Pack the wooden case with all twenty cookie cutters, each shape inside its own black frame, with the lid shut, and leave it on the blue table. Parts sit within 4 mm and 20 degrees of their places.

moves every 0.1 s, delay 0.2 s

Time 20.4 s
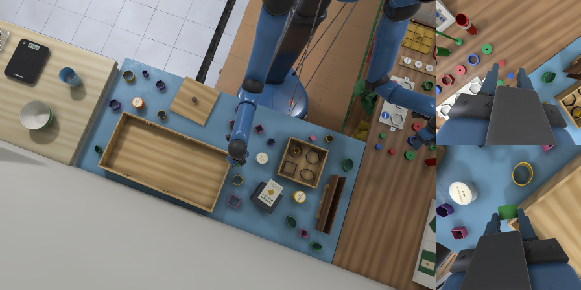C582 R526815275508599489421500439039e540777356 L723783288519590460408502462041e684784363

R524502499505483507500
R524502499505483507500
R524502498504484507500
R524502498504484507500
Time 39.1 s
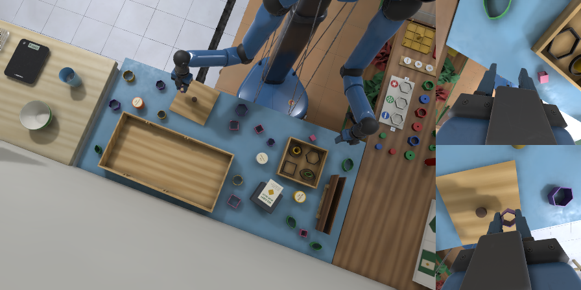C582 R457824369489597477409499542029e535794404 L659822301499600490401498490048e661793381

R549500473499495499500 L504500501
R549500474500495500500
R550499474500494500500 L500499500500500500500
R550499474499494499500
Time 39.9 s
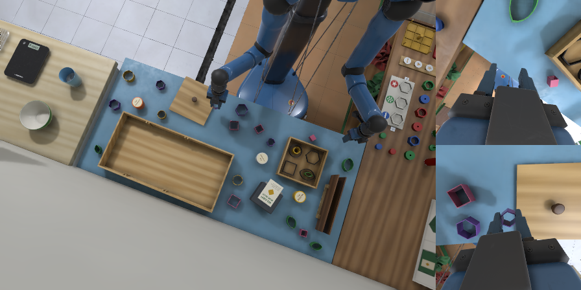C582 R501823346492597476404499528029e557796413 L666822303500599490401499485048e663794383

R550500473499494499500
R550500474499494499500
R550499474499495499500
R550499473500495500500
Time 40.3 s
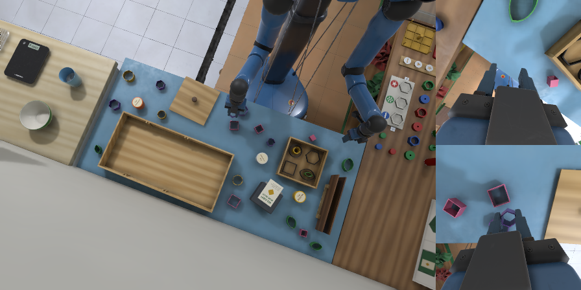C582 R522823334494597475402499521029e557796416 L666822303501599490401499485048e663794383

R550499473500495499500
R550499473500495499500
R550499473500494499500
R551499473500494499500
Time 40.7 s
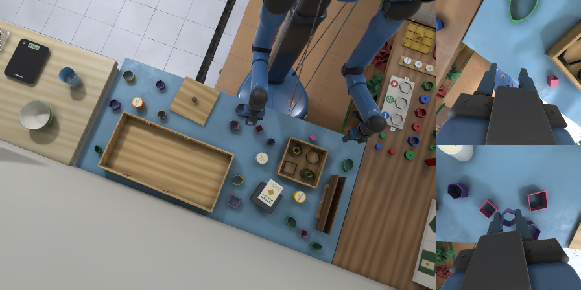C582 R544822323496597475401499513029e554796411 L666822303501599490401499485048e663794383

R551499473499495499500
R550499473499495499500
R550499473500495499500
R551499473500495500500
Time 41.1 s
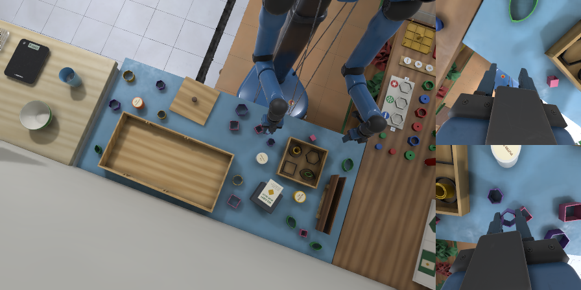C582 R566822312498597474400500506029e556796400 L666822303501599490401499485048e663794383

R550499473500495500500
R550500474500495499500
R550501474499494499500
R550503474499494499500
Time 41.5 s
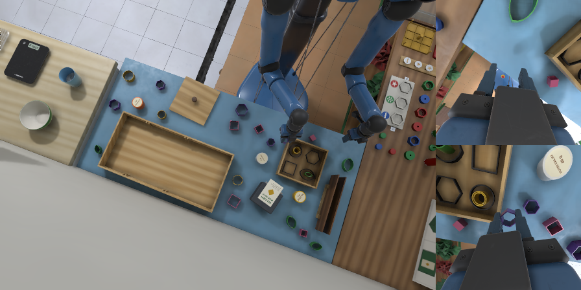C582 R588822300500597475400499498029e563792386 L666822303501599490401499485048e663794383

R550504474500495499500
R547504475500495500500
R542503478499496500500
R532502484499497499500
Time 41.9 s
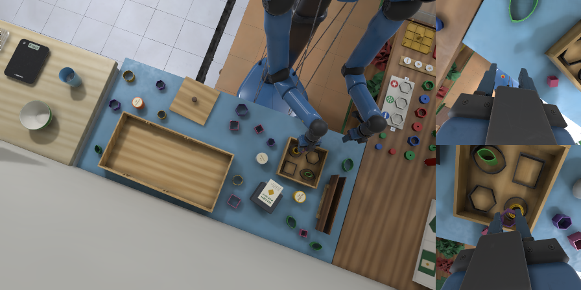C582 R612823287502597475401500489029e576784370 L666822303501599490401499485048e663794383

R520501489500498499500
R510501494
R504500498
hold
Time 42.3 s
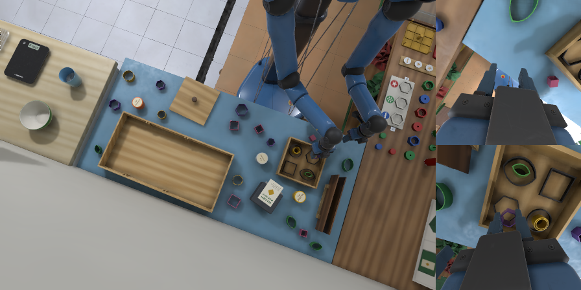C582 R624824281503597475401500486029e581779364 L666823303500599490401499485048e663794383

hold
R500500500500499500500
hold
hold
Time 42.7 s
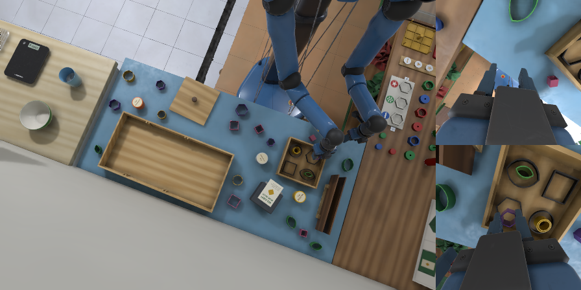C582 R625824281504597475401500485029e582779364 L666822303500599490401499485048e663794383

R499509501499500500500
R499518501
R500516501499500500500
R500510500
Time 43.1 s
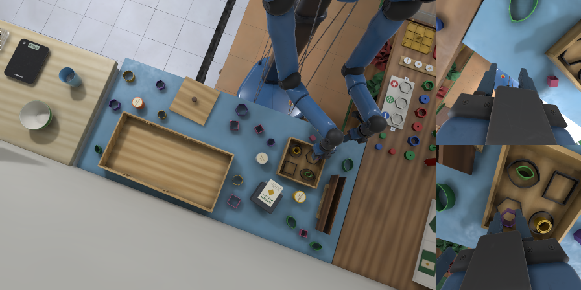C582 R625826281504597474401500485029e582779364 L666822303500599490401499485048e663794383

R500511500
R500513500
R500509500
R500505500
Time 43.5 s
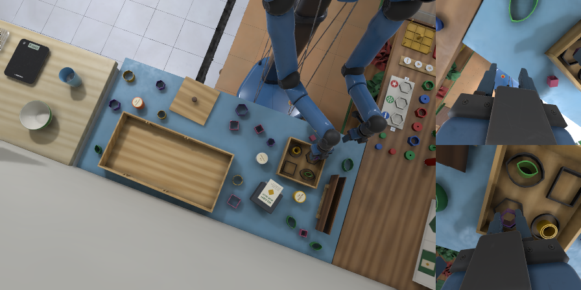C582 R625832281504596473401500485029e581780365 L666822303500599490401499485048e663794383

hold
hold
R500500500500500500512
hold
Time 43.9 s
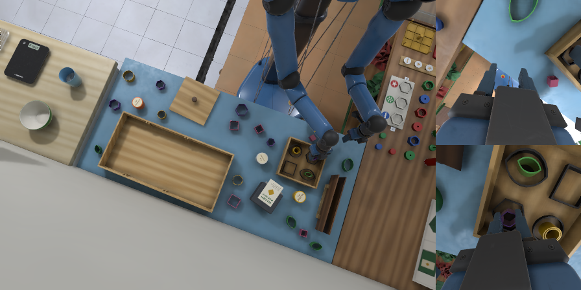C582 R625835281504596473401500485029e581780365 L666822303500599490401499485048e663794383

hold
hold
R500498500
R500493500
R499487501
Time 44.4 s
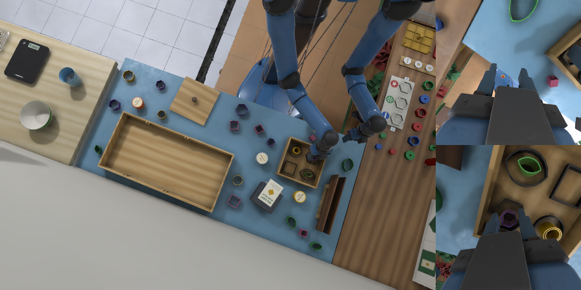C582 R625835281504596474401500485041e581780365 L666823303500599490401499485048e663794383

R495476503
R488469506 L499500500
R472479514501501500500 L494500500500501500500
R457493522502503500514 L487500501500503500500
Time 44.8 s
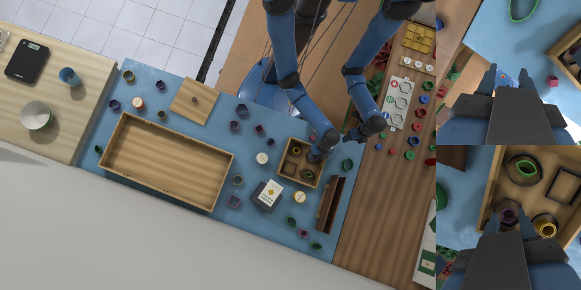C582 R624829281504596473401500484041e581780365 L666823303500599490401499485048e663794383

R449500525503503500500 L475500501500506500500
R448501525502503501500 L464500500501509500500
R448502525502503501500 L454501499501511500500
R449502525503503501500 L448502499502513500500
